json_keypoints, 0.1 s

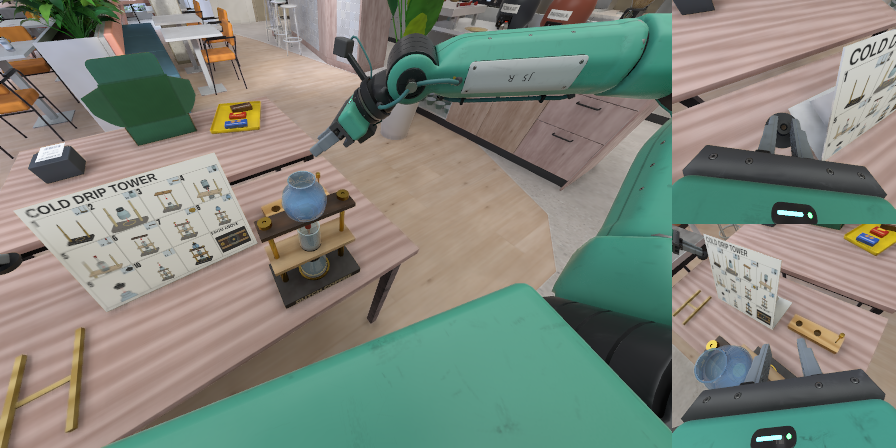R 546 -136 1109, 42 58 -69, 81 -58 1, 38. L 601 583 946, 66 -29 -70, -40 -92 0, 19. Base. Camera 127 -24 1361, 61 -21 -77, -33 -94 0
{"right": {"points": [494.6, -205.6, 1192.0, 521.8, -118.9, 1108.4, 569.2, -152.9, 1108.9]}, "left": {"points": [522.3, 617.5, 1030.2, 593.4, 565.5, 946.5, 608.8, 601.1, 946.5]}, "base": [0.0, 0.0, 0.000]}

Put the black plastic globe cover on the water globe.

{"right": {"points": [518.9, -206.4, 1162.4, 559.8, -125.4, 1078.7, 601.1, -166.7, 1079.2]}, "left": {"points": [498.9, 601.4, 1072.8, 570.9, 553.4, 989.1, 580.0, 571.2, 989.0]}, "base": [-0.1, 0.0, 0.000]}
